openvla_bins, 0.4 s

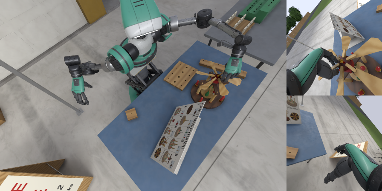R -340 -4 815, 13 46 88, -5 89 -46, 96, tips 15 -12 123, 21 106 124, 4 106 125, -13 107 122, -28 104 102. L 504 -114 818, 15 49 86, 37 -83 41, 18, tips 15 -29 125, 24 -62 125, 7 -62 126, -10 -42 58, -22 -41 53. Base. Camera 1744, -13 -46 -88

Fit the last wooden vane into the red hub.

128 128 128 128 128 128 255 128 128 128 128 128 128 128 128 128 128 128 128 128 128 128 125 121 113 128 128 128 47 128 127 128 128 128 128 128 128 128 128 129 132 128 128 131 128 128 128
